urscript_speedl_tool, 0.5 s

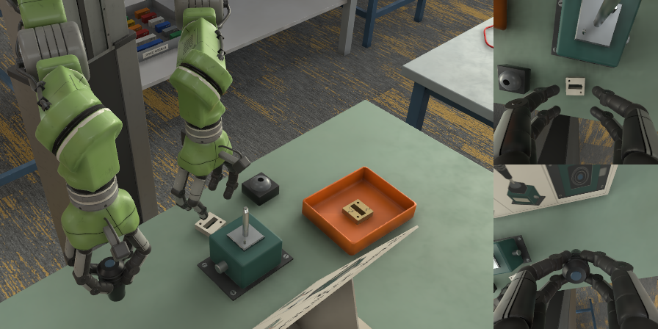R -186 667 537, 0 100 0, -85 0 -52, 12, tips 19 -14 145, 18 15 145, -18 14 145, -18 -13 145. L -67 751 775, 0 100 1, -63 1 -78, 48, tips 18 32 146, 18 -32 147, -18 -32 146, -18 32 147. Base. Camera 827, 0 65 76, 100 0 0

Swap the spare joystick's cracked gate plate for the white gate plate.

speedl(in_tool([0.000, 0.000, 0.000, 0.00, 0.00, 0.00]), a=5) # right
rq_move(255) # right
set_thumb([0.000, 0.000, 0.000]) # right
set_index([0.000, 0.000, 0.000]) # right
set_middle([0.000, 0.000, 0.000]) # right
set_ring([0.000, 0.000, 0.000]) # right
speedl(in_tool([-0.001, 0.000, 0.042, 0.00, 0.00, 0.00]), a=5) # left
rq_move(158) # left
set_thumb([0.000, 0.000, 0.000]) # left
set_index([0.000, 0.000, 0.000]) # left
set_middle([0.000, 0.000, 0.000]) # left
set_ring([0.000, 0.000, 0.000]) # left
set_base([0.000, 0.000, 0.000])
